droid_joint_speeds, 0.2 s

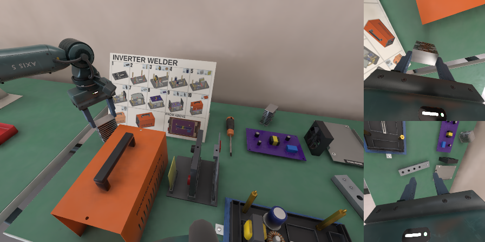R joints 112 106 -78 134 -83 96 -74, 306 -411 1070, 41 -1 -91, 89 22 40, 43. L joints 104 52 -107 88 -81 84 -92, 510 308 944, 0 -1 -100, -80 60 -1, 62. Torso joints 361. Base. Head 6 41. Camera 114 9 1298, 75 8 -65, 10 -99 0

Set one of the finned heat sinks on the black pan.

[0.00, -0.01, 0.00, 0.00, 0.00, 0.01, 0.00, 0.60, 0.33, -0.15, 0.16, -0.21, 0.22, 0.44, -0.19, 0.53, -0.002, 0.000, 0.000, 0.00, 0.00, 0.00]
